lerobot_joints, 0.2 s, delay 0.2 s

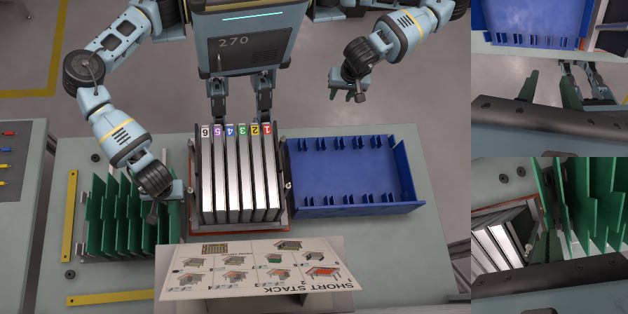R joints 118 42 -122 81 108 -74 39, 532 -316 1045, 0 0 -100, -11 -99 -1, 3. L joints 129 62 -112 136 103 -84 55, 300 252 1101, 0 0 -100, -27 -96 -1, 39. Torso joints 513. Base. Camera 845 -177 2119, -36 7 -93, 16 99 1
{"right_j1.pos": 117.8, "right_j2.pos": 41.6, "right_j3.pos": -121.9, "right_j4.pos": 80.8, "right_j5.pos": 107.9, "right_j6.pos": -74.0, "right_j7.pos": 38.8, "right_grip.pos": 3, "left_j1.pos": 128.8, "left_j2.pos": 61.6, "left_j3.pos": -112.2, "left_j4.pos": 136.2, "left_j5.pos": 102.9, "left_j6.pos": -83.6, "left_j7.pos": 55.4, "left_grip.pos": 35, "t1.pos": 513.1, "forward.pos": 0.0, "left.pos": 0.0, "turn_left.pos": 0.0}

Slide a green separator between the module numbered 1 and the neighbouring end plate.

{"right_j1.pos": 125.7, "right_j2.pos": 43.1, "right_j3.pos": -120.0, "right_j4.pos": 83.1, "right_j5.pos": 110.9, "right_j6.pos": -81.9, "right_j7.pos": 39.5, "right_grip.pos": 0, "left_j1.pos": 128.7, "left_j2.pos": 61.6, "left_j3.pos": -112.2, "left_j4.pos": 136.3, "left_j5.pos": 102.8, "left_j6.pos": -83.5, "left_j7.pos": 55.4, "left_grip.pos": 35, "t1.pos": 513.0, "forward.pos": 0.0, "left.pos": 0.1, "turn_left.pos": 0.0}
